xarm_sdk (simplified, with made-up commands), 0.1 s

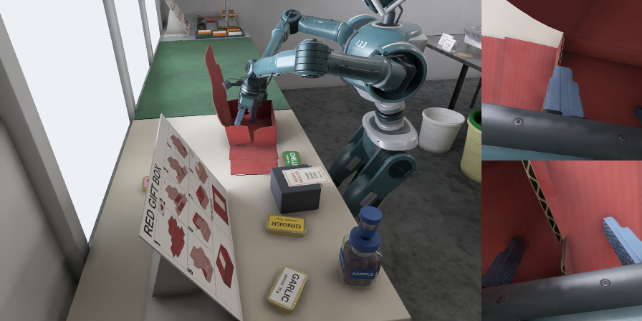R 491 -118 17, 20 1 -98, 5 -100 0, 96. L 535 122 106, 32 2 -95, 5 -100 0, 0. Base. Camera 438 1251 678, 7 -83 -55, -100 -7 -2
right.set_servo_cartesian([491.0, -117.5, 17.0, -179.9, -11.5, 3.1])
right.set_gripper_position(741)
left.set_servo_cartesian([534.9, 121.6, 106.1, -179.8, -18.9, 2.7])
left.set_gripper_position(0)
base.move(0.0, 0.0, 0.0)

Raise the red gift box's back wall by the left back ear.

right.set_servo_cartesian([489.0, -120.4, 0.0, -179.9, -11.7, 2.2])
right.set_gripper_position(742)
left.set_servo_cartesian([525.1, 120.5, 84.1, -179.8, -18.1, 2.6])
base.move(0.0, 0.1, 0.0)
